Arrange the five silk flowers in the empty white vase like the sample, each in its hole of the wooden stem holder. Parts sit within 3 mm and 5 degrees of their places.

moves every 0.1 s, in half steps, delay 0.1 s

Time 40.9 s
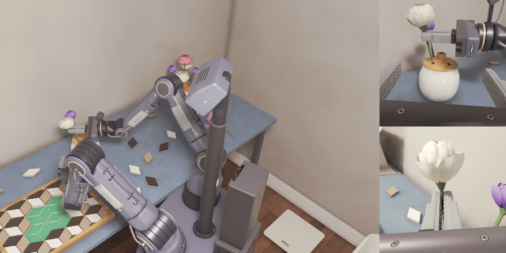C538 R387776583400509496494475597003e496710580 L406778544486500599599500514110e438706468

R504506502502500500500
R506514506
R506520508
R506522508e486514502
R506524508
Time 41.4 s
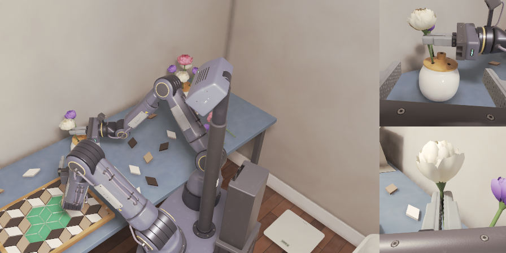C538 R388779584400509496494474596003e494713581 L406778544486500599599500514110e438706468

R506522506
R508520506
R506518504
R504510502
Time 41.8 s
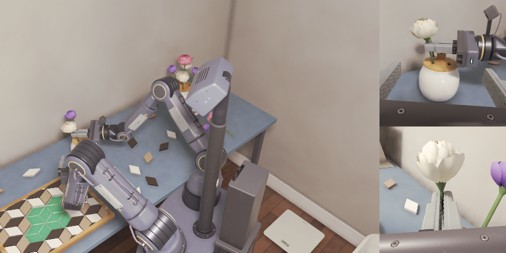C538 R389784585400509496494474596003e492715582 L406778544486500599599500514110e438706468

hold
hold
R502498498500500500517
hold
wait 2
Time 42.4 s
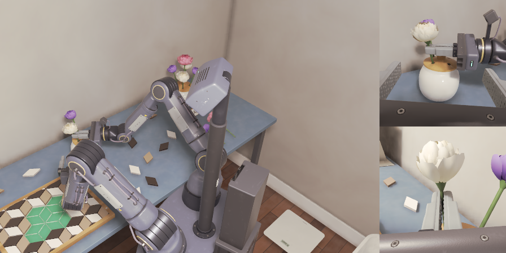C538 R389785586400509496494474596008e492716582 L406778544486500599599500514110e438706468

hold
hold
hold
hold
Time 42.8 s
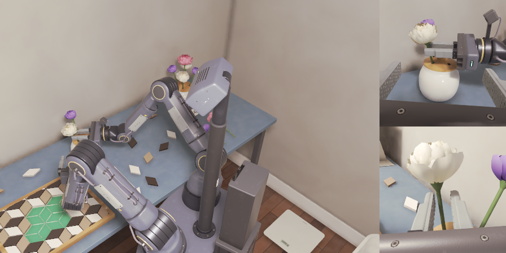C538 R389785586400509496494474596020e492716582 L406778544486500599599500514110e438706468

R520496500
R540494502
R562490504
R578490504
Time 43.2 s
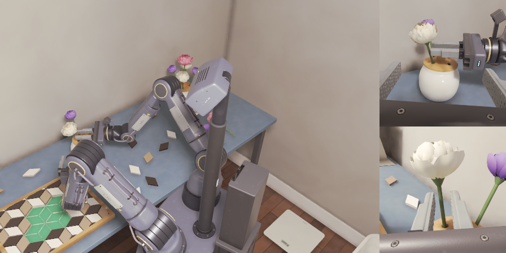C538 R399784586400509496494474596020e496713583 L406778544486500599599500514110e438706468

R588488506
R590490508500502500500
R594496516496506496500
R600500524494510490500
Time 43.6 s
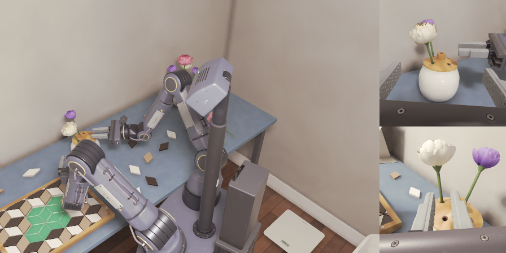C538 R419783589401511499496476597020e508706585 L406778544486500599599500514110e438706468

R610504534490514486500
R618510542488516482500
R620512546488518482500
R622512548486520480500
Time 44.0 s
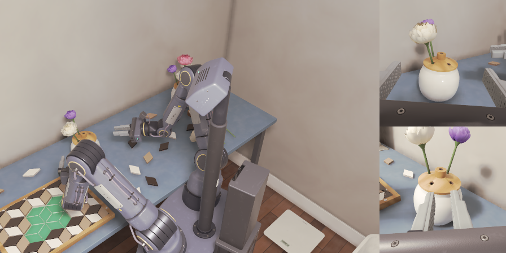C538 R440785597403522508505483598020e524699584 L406778544486500599599500514110e438706468

R624514548486520480500
R624514546486520480500
R626514546486520480500
R626512548488520480500
